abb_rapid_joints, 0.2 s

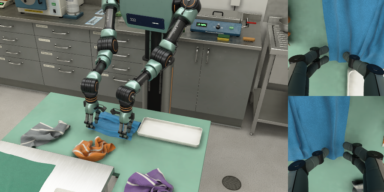R joints 39 -15 42 -12 -82 10, 592 -88 878, 0 0 -100, 100 2 0, 28, tips 0 -23 146, 12 22 147, -12 22 147. L joints 37 -14 46 -11 -84 10, 590 105 879, 0 0 -100, -100 -1 0, 28, tips 0 23 145, 12 -23 147, -12 -22 147. Torso joints 861. Base. Camera 1649 653 1884, -77 -33 -55, -40 92 1
T_ROB_R: MoveAbsJ [38.6,-15.1,42.3,-11.7,-82.0,10.3], vmax, fine, tool0;
T_ROB_R: g_MoveTo 28.1;
T_ROB_R: Set_thumb [0.0,-23.1,145.5];
T_ROB_R: Set_index [11.5,21.9,146.5];
T_ROB_R: Set_middle [-11.5,22.2,146.5];
T_ROB_L: MoveAbsJ [37.0,-13.7,45.8,-11.0,-83.7,10.1], vmax, fine, tool0;
T_ROB_L: g_MoveTo 28.0;
T_ROB_L: Set_thumb [0.0,22.8,145.3];
T_ROB_L: Set_index [11.5,-22.5,147.0];
T_ROB_L: Set_middle [-11.5,-22.1,146.7];
Set_torso [860.7];
Set_base [0.0,0.0,0.0];

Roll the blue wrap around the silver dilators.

T_ROB_R: MoveAbsJ [39.3,-14.9,39.6,-11.5,-79.8,10.7], vmax, fine, tool0;
T_ROB_R: g_MoveTo 28.2;
T_ROB_R: Set_thumb [0.0,-23.2,145.5];
T_ROB_R: Set_index [11.5,22.0,146.5];
T_ROB_R: Set_middle [-11.5,22.3,146.5];
T_ROB_L: MoveAbsJ [37.5,-13.4,43.4,-10.8,-81.7,10.4], vmax, fine, tool0;
T_ROB_L: g_MoveTo 28.2;
T_ROB_L: Set_thumb [0.0,23.5,145.4];
T_ROB_L: Set_index [11.5,-22.1,147.1];
T_ROB_L: Set_middle [-11.5,-22.7,146.9];
